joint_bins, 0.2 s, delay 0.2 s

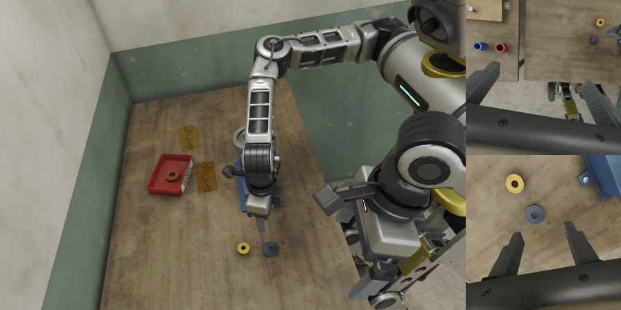R joints 96 3 -105 77 -80 78 100, 455 39 902, 0 -1 -100, -49 -87 1, 55. L joints -12 119 40 109 -60 88 -160, 387 310 1168, 27 -7 -96, -26 -96 0, 110. Torso joints 391. Base. Camera 542 541 1648, -5 -70 -71, -97 21 -14

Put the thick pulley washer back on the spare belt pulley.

117 123 123 118 123 121 126 127 128 128 128 128 128 128 128 255 128 128 128 128
